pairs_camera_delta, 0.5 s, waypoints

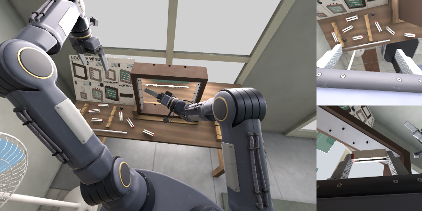R -40 -68 722, -83 -46 32, -31 -11 -95, 69. L -283 -183 623, 0 62 78, 92 30 -24, 110. Base. Camera 750, 0 -62 -78

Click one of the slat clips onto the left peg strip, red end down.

R: position x=-17 y=-11 z=+40 rotation rx=+11.1 ry=-11.6 rz=+0.9 grip=-10 | L: position x=+0 y=+0 z=+0 rotation rx=-0.1 ry=+0.0 rz=+0.0
